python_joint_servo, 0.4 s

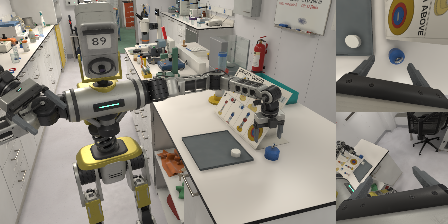R joints 52 71 19 138 -55 94 40, 254 -208 366, 50 62 -61, 63 -74 -24, 110. L joints 115 95 -110 85 -101 94 151, 319 617 104, -3 14 -99, 33 94 12, 90. Torso joints 467. Base. Camera 1044 -176 726, -82 37 -45, 42 91 -2
right.servo_j([0.913, 1.240, 0.329, 2.414, -0.960, 1.632, 0.691])
right.gripper.move(0.110)
left.servo_j([1.999, 1.664, -1.922, 1.490, -1.757, 1.648, 2.633])
left.gripper.move(0.090)
torso.move(0.467)
base.move(0.000, 0.000, 0.000)

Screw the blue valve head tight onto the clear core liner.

left.servo_j([1.953, 1.560, -1.956, 1.203, -1.587, 1.573, 2.679])
